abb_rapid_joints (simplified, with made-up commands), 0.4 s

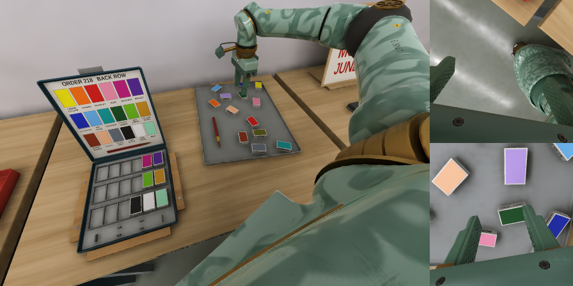R joints 116 65 -113 80 -112 98 -86, 529 -473 65, -1 0 -100, 94 -35 -1, 53. L joints 29 132 -17 131 148 -81 44, 324 403 193, 0 0 -100, 0 -100 0, 110. Torso joints 250. Base. Head -39 53. Camera 162 -47 436, 47 -38 -80, -63 -78 0
T_ROB_R: MoveAbsJ [115.6,64.9,-112.8,80.4,-112.1,98.1,-85.7], v10, fine, tool0;
T_ROB_R: g_MoveTo 52.8;
T_ROB_L: MoveAbsJ [29.1,132.2,-17.4,130.9,147.9,-81.3,44.3], v10, fine, tool0;
T_ROB_L: g_MoveTo 110.0;
Set_torso [250.0];
Set_base [0.0,0.0,0.0];
Set_head [-39.0,52.7];

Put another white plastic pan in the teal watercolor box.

T_ROB_R: MoveAbsJ [114.5,63.6,-115.4,74.7,-109.0,94.1,-88.8], v80, fine, tool0;
T_ROB_L: MoveAbsJ [29.0,132.1,-17.4,130.9,147.8,-81.2,44.4], v10, fine, tool0;
Set_base [0.0,-0.1,0.0];
Set_head [-38.9,52.7];
